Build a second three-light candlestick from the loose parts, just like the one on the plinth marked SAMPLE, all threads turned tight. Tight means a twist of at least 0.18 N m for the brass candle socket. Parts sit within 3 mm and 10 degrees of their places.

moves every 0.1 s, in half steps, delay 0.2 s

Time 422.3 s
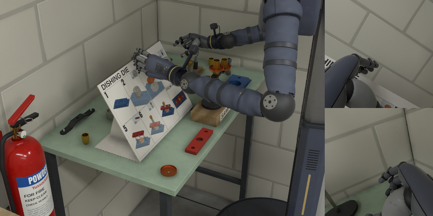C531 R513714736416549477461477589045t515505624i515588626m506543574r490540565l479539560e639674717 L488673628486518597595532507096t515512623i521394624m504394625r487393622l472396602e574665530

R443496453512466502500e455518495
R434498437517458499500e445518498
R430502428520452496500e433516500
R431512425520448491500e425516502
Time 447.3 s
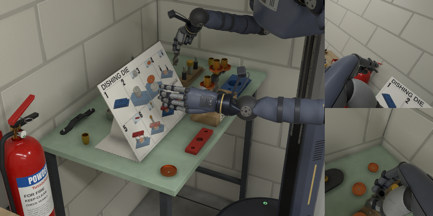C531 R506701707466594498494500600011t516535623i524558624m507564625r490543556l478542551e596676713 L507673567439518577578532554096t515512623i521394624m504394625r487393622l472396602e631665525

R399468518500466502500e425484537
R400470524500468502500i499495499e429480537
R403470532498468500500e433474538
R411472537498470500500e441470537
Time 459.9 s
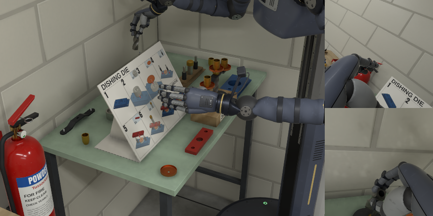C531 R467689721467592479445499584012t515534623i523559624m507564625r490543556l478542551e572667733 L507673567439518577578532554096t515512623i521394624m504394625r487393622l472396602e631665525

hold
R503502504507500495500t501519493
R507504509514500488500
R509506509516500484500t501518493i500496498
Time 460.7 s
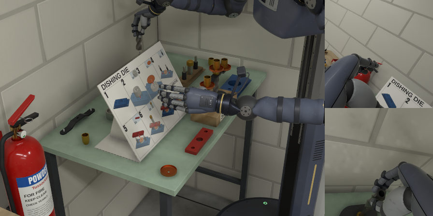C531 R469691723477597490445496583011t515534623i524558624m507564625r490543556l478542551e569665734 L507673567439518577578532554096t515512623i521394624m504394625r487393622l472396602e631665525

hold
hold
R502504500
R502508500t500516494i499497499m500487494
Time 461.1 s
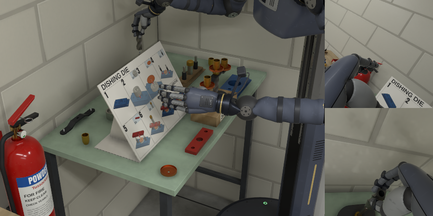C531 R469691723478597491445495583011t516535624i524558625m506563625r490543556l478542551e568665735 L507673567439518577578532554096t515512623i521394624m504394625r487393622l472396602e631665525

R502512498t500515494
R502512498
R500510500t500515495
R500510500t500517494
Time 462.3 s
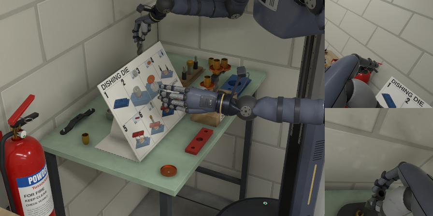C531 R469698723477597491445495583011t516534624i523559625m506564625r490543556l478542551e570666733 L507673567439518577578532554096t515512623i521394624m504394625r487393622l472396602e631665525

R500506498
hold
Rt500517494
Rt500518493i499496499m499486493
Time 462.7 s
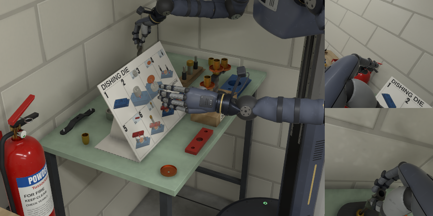C531 R469700723477597491445495583011t515534624i524558624m506564625r490543556l478542551e570666733 L507673567439518577578532554096t515512623i521394624m504394625r487393622l472396602e631665525

R500500500500498500500
R500510502500492500500
R500524502500484500500
R502532502500480500500
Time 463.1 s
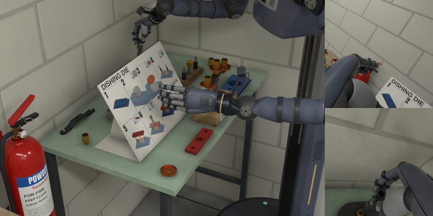C531 R469700723478597491443495582011t515535623i524558624m506563624r490543556l478542551e570666733 L507673567439518577578532554096t515512623i521394624m504394625r487393622l472396602e631665525

R502534502500478500500
R500534500500476500500
R500534500500476500500
R500536500500478498500
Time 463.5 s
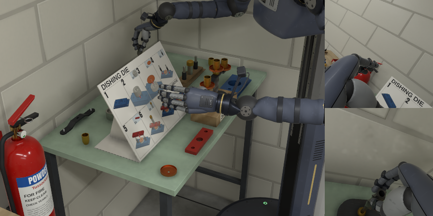C531 R469707723480597488432495573011t515535623i524558624m506563624r490543556l478542551e574665736 L507673567439518577578532554096t515512623i521394624m504394625r487393622l472396602e631665525

R500534500500478498500
R500534502502478500500e500482518
R500532502500480500500
R500526502500486500500
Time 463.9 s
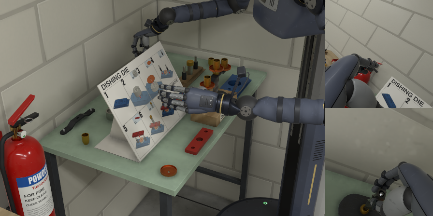C531 R469715723483597485420496560011t515535623i524558624m506563624r490543556l478542551e575662738 L507673567439518577578532554096t515512623i521394624m504394625r487393622l472396602e631665525

R500520500500492500500
R500516500
R500514500
hold
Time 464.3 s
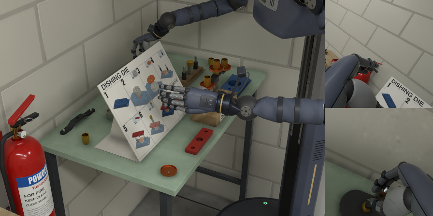C531 R469721723485597484415496552011t515534623i524558624m506563624r490543556l478542551e574660741 L507673567439518577578532554096t515512623i521394624m504394625r487393622l472396602e631665525

R500502500
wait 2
Rt499509497i500498499m500493497
Rt500499500i500499500m500499500
Rt500499500i500502500m500501500
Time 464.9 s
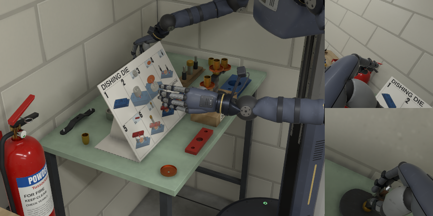C531 R469722723485597483415495552011t515534623i524558624m506563624r490543556l478542551e574661740 L507673567439518577578532554096t515512623i521394624m504394625r487393622l472396602e631665525

Rt500498500i500503500m500502500
Ri500502500
hold
Rt500498500i500503500m500503500
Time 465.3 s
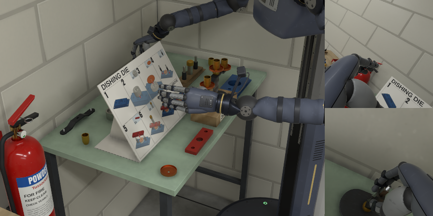C531 R469722723485597483415495552015t515532624i524560624m506565625r490543556l478542551e574661740 L507673567439518577578532554096t515512623i521394624m504394625r487393622l472396602e631665525

hold
Rt500497500i500504500m500501500r500499502l500499501
Rt500497500i500504501r500498504l501498503
Rt500495500i500505501m500501500r500497505l501498506
R502496500t500496501i500504501m500502501r500499506l500500504
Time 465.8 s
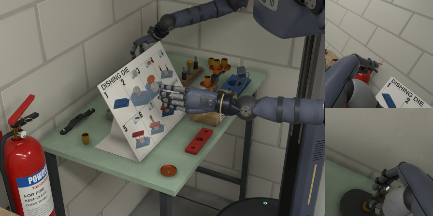C531 R469722723485597483415495552021t515529624i524564624m506568625r490543556l478542551e574661740 L507673567439518577578532554096t515512623i521394624m504394625r487393622l472396602e631665525

R500480500500502500500l500500502
R496456498500506500500i500502500r500501503l500500502
R488436484500514500500t500499500r500500502
R476424467500522500500r500500502
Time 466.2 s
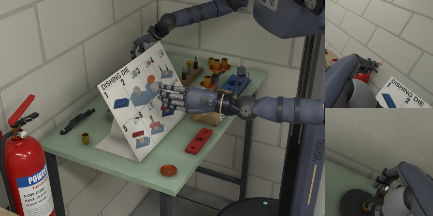C531 R469721723485597484415495553029t515525624i524569625m506569625r490541563l478540556e575660740 L507673567439518577578532554096t515512623i521394624m504394625r487393622l472396602e631665525

R475414455500520500500l500500501
R485408456500508500500r500499501e462494499
R496402465500494500500
R501398476500482500500l501499501
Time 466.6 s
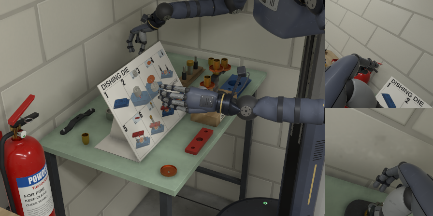C531 R465705717482597485423495563031t515524624i524570625m506569625r490541565l478540558e569662737 L507673567439518577578532554096t515512623i521394624m504394625r487393622l472396602e631665525

R497398479500478498500
R487400478500480498500
R481412473500486500500
R483430474e455474506
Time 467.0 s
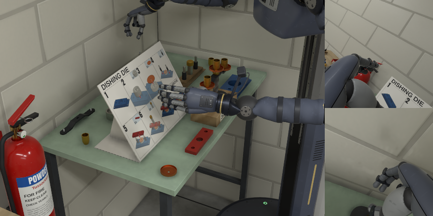C531 R465683711484597484417495556031t515524624i524570625m506570625r490540566l479539559e563656742 L507672567439518577578532554096t515512623i521394624m504394625r487393622l472396602e631665525

R488454480
R497480492
R500494500
hold
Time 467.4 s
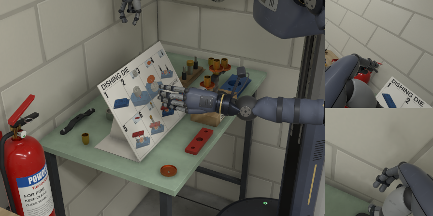C531 R461668706485597484414495550031t515524624i524570625m506570625r490540566l479539559e554651744 L507673567439518577578532554096t515512623i521394624m504394625r487393622l472396602e631665525

hold
B500500503
B500500514
B500500529
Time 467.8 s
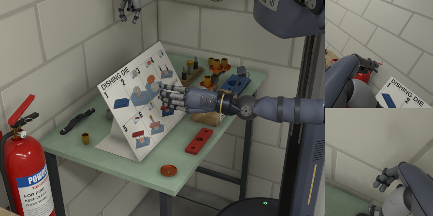C531 R461667706485597483414495550031t515524624i524570625m506569625r490540566l479539559e553650744 L507672567439518577578532554096t515512623i521394624m504394625r487393622l472396602e631665525

R501500496 L502500498 B500500544
L503500496 B500500555
B500500565
R501500496 L501500496 B500500570
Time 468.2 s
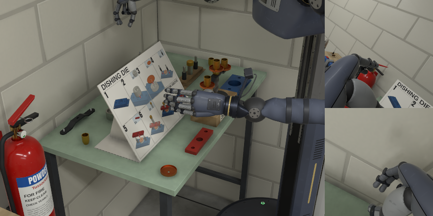C531 R456667694486597482410495544031t515524624i524570625m506570625r490540566l479539559e545651739 L512672560433519572574532560096t515512623i521394624m504394625r487393622l472396602e640665527

B500500573
B500500571
R500498500 B500500567
B500500559
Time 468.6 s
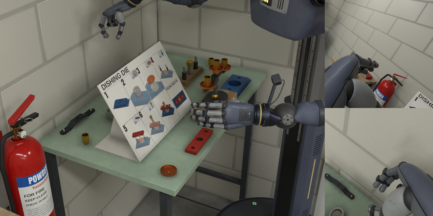C531 R447667661490597480403495524031t515524624i524570625m506570625r490540566l479539559e525651723 L530673540420518557560532573096t515512623i521394624m504394625r487393622l472396602e661665534

R499500502 B500500548
B500500535
R499500504 L498500503 B500500521
B503500507
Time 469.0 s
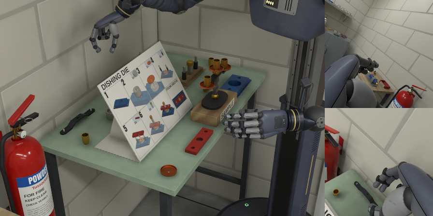C531 R445667631494597478400495507031t515524624i524570625m506570625r490540566l479539559e510651706 L548673527411518542546532583096t515512623i521394624m504394625r487393622l472396602e678665545

R499500504 L498498503 B513500500
B528500499
B542500500
L489508487 B551500500
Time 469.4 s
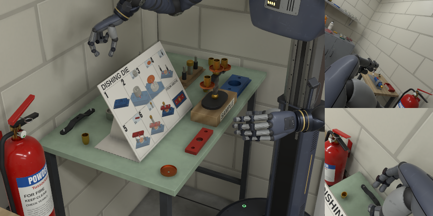C531 R444667624494597478400495503031t515524624i524570625m506569625r490540566l479539559e506651701 L551672524410518539543532585096t515512623i521394624m504394625r487393622l472396602e679665546

B554500500
B549500500
B538500500
R509494511 B524500500
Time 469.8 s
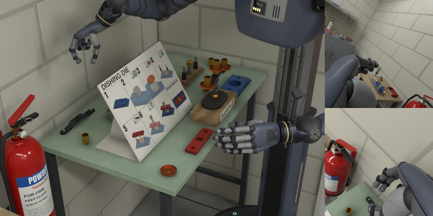C531 R428668609495597478400495503031t515524624i524570625m506570625r490540566l479539559e492651687 L535673508410519539543531585096t515512623i521394624m504394625r487393622l472396602e665665532

B509500497
B500500484
B499500466
R501500506 L499498504 B500500450
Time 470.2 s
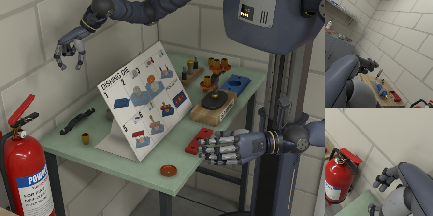C531 R420668601495598478400495503031t515524624i524570625m506570625r490540566l479539559e484650679 L526673501410519539543531585096t515512623i521394624m504394625r487393622l472396602e657665523

B500500445
L491502499 B500500451
L498500499 B500500465
B500500484
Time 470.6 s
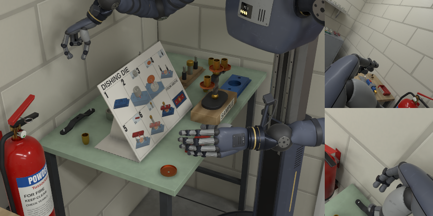C531 R422667624492597479401495516031t515524624i524570625m506570625r490540566l479539559e494650692 L514673510415518550553532578096t515512623i521394624m504394625r487393622l472396602e645665515

R504496495 L508498497
hold
hold
hold
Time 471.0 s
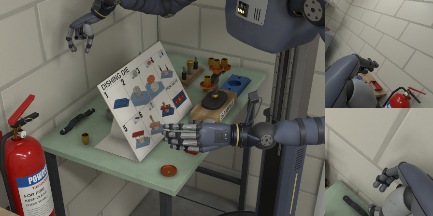C531 R423667635490597479403495522031t515524624i524570625m506569625r490540566l479539559e500651698 L508672515419518556558532575096t515512623i521394624m504394625r487393622l472396602e639665512

L499500502
hold
hold
R503498499
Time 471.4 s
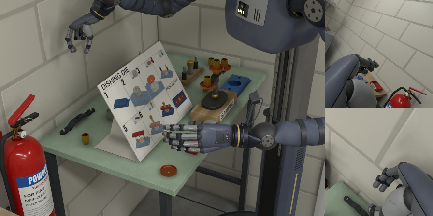C531 R422667634491597480403495522031t515524624i524570625m506569625r490540566l479539559e499651697 L508673515419518555558532575096t515512623i521394624m504394625r487393622l472396602e639665512

hold
hold
Rt500496501i499505502m500497498
Rt500486502i497517503m499483486
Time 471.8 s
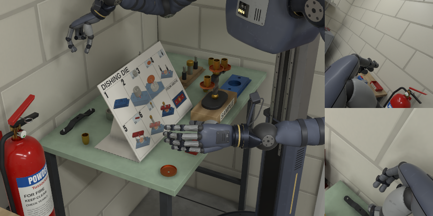C531 R423667634490597480403495522031t515524624i524570625m506569625r490540566l479539559e499651697 L508673515419518555558532575096t515512623i521394624m504394625r487393622l472396602e639665512

R500500500t500473501i497528501m499476469
Rt500470498i493528497m500479460
Rt500478496i494518495m501492468
Ri495508497m501500482
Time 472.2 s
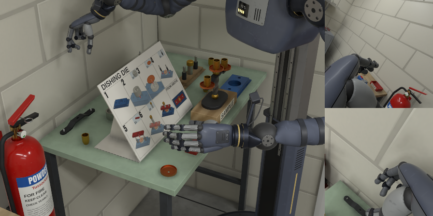C531 R423667634490597480403495522045t515510627i522588628m505552610r490540566l479539559e499651697 L508673515419518555558532575096t515512623i521394624m504394625r487393622l472396602e639665512

Rm501500491
hold
hold
hold
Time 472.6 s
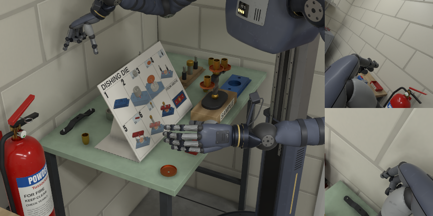C531 R423667634490597480403495522070t515488623i515603625m506545577r490540566l479539559e499651697 L508673515419518555558532575096t515512623i521394624m504394625r487393622l472396602e639665512

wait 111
R501500498
R502498492
R501496483498498499500
R501496474498496499500e485492495
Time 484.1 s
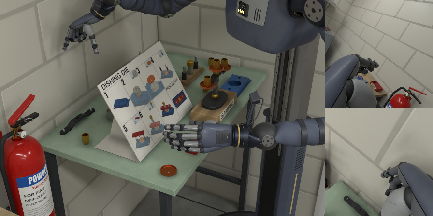C531 R423667634490597480403495522071t515488623i515604624m506543575r490540566l479539559e499651697 L508673515419518555558532575096t515512623i521394624m504394625r487393622l472396602e639665512

R502494466498494499500e480486495
R504492458498492499500e476486491
R506492452496492498500e473486488
R508490449496492498500e469482486
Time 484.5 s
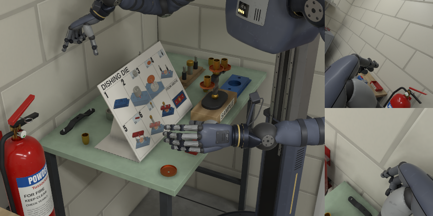C531 R423666628491597478402496520071t515488623i515604624m506543575r490540566l479539559e496649696 L508672515419518555558532575096t515512623i521394624m504394625r487393622l472396602e639665512

R512488446498492499500e465478484
R512488444499492497500e464474483
R513488447499492497500e464468483
R513488453501492498500e465464486
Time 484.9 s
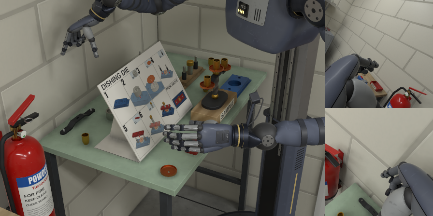C531 R425664617494597476401497514071t515488623i515604624m506543575r490540566l479539559e489646693 L508673515419518555558532575096t515512623i521394624m504394625r487393622l472396602e639665512

R515490458503494497500e464460488
R514492465503496497500e466456489
R512492473505498498500e468452492
R510494483507500499500e472450494
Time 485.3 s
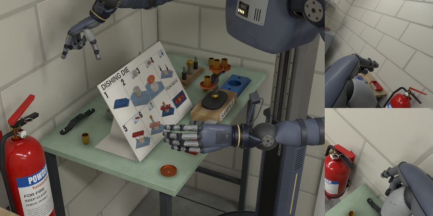C531 R428662607497597478400498509071t515488623i515604624m506543575r490540566l479539559e481638689 L508673515419518555558532575096t515512623i521394624m504394625r487393622l472396602e639665512

R507496494508502497500e476448495
R505498504508504497500e480448500
R503498512508508497500e484448501
R502500521510510498500e488448503
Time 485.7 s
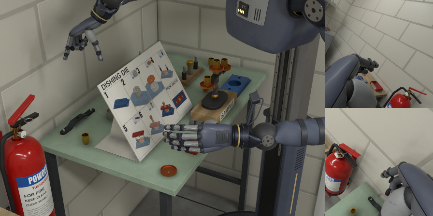C531 R430661603498598483400499508071t515488623i515604624m506543575r490540566l479539559e475627687 L508673515419518555558532575096t515512623i521394624m504394625r487393622l472396602e639665512

R498500528510512498500e491450505
R495502535509514500500e496452509
R495502540507516499500e499454511
R495502544507518499500e502460510
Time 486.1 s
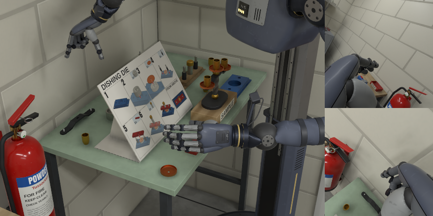C531 R430661607498599490401500516071t515488623i515604624m506543575r490540566l479539559e472616688 L508673515419518555558532575096t515512623i521394624m504394625r487393622l472396602e639665512

R495502544508518497500e503464512
R497502545505518498500e506468511
R497502545505518498500e507472514
R498502543505516498500e506474511
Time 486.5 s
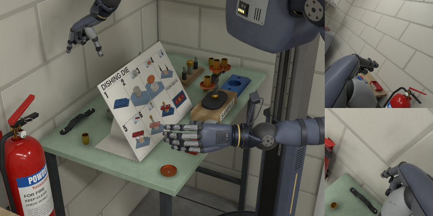C531 R429662617498600495404500528071t515488623i515604624m506543575r490540566l479539559e473607691 L508673515419518555558532575096t515512623i521394624m504394625r487393622l472396602e639665512

R498502539503516497500e506480511
R500502533503514499500e509482509
R500504529503512499500e508484510
R500502524503510499500e506488507
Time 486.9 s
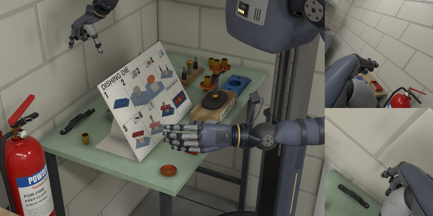C531 R429662626499600498408500540071t515488623i515604624m506543575r490540566l479539559e474602694 L508672515419518555558532575096t515512623i521394624m504394625r487393622l472396602e639665512

R501502518503508499500e504494506
R501502512e503498503
R501500507500502500500e502500501
Re502496501
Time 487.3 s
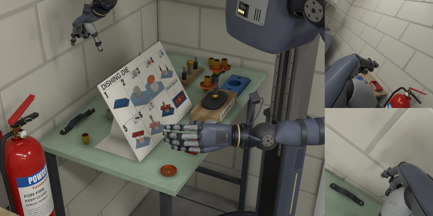C531 R429663631500600500412500547071t515488623i515604624m506543575r490540566l479539559e476600695 L508672515419518555558532575096t515512623i521394624m504394625r487393622l472396602e639665512

R500500500
hold
hold
hold
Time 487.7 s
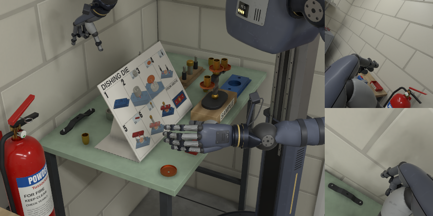C531 R429663632500600500412500548071t515488623i515604624m506543575r490540566l479539559e476599696 L508673515419518555558532575096t515512623i521394624m504394625r487393622l472396602e639665512

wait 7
R493520497t500507502i500498501
R485542493500502500500t500509502i500497501
R482552492t500515503i500490503m500500498r500501498l500500499
R482554492t500506500i500495500m500500499r500501500l500500501
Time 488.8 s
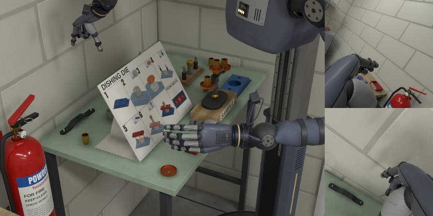C531 R428665632500600500412500548069t515489623i515604624m506543575r490540566l479539559e475599695 L508672515419518555558532575096t515512623i521394624m504394625r487393622l472396602e639665512

R483554494i500497500
R483554499t500500499i500499499m500500501r500500501l500500501
R484554501t500502500i500496500
R485554504t500505500
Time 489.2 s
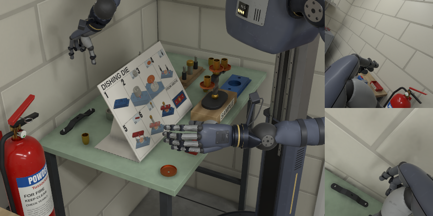C531 R424676630500600500413500549054t515500625i515596626m506543573r490541566l479539560e472602690 L508673515419519555558532575096t515512623i521394624m504394625r487393622l472396602e639665512

R486554507i500496500
R486554511t500504500i500496500e494512489
R487554514t500503500e494510489
R490552513t500504500i500496500
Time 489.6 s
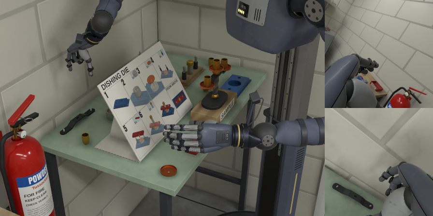C531 R421688631500600500413500549049t515504624i515592626m506543574r490541566l479539560e470606687 L508673515419518555558532575096t515512623i521394624m504394625r487393622l472396602e639665512

R492552514t500504500i500496500
R489554515t500504500
R488554512t500504500i500496500
R490554513t500504500i500496500
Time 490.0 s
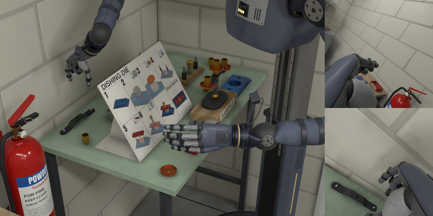C531 R418700634500600500413500549042t515508624i515587626m506543574r490541566l479539560e469609684 L508673515419518555558532575096t515512623i521394624m504394625r487393622l472396602e639665512

R490554513t500504500i499496500
R488554512t500503500i500496500e494520480
R488554512t500503500i500496500e492520474
R489554510t500503500i500495500
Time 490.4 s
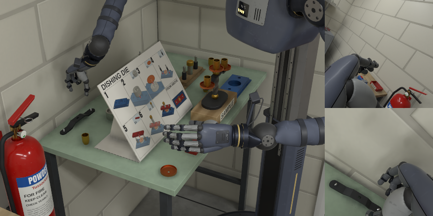C531 R416712637500600500413500549035t515512624i515582626m506543574r490541566l479539560e468614681 L508673515419518555558532575096t515512623i521394624m504394625r487393622l472396602e639665512

R488554512t500504500i500495500
R489554515t500504500i500494500
R490550513t500504500i500495500
R491544511t500504500
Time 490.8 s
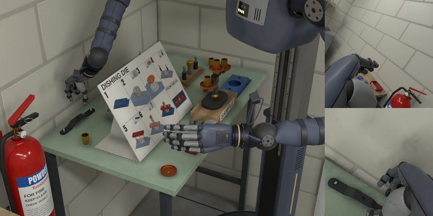C531 R413724639500600500413500549029t515516624i515577626m506543574r490541566l479539560e467620676 L508673515419518555558532575096t515512623i521394624m504394625r487393622l472396602e639665512

R495526506i500495499l500500499
R499508502t501509499i501490498m500500498r500500498l500500498
Rt500501500i500501500m499500500r500499500l501500500
Rm500500501
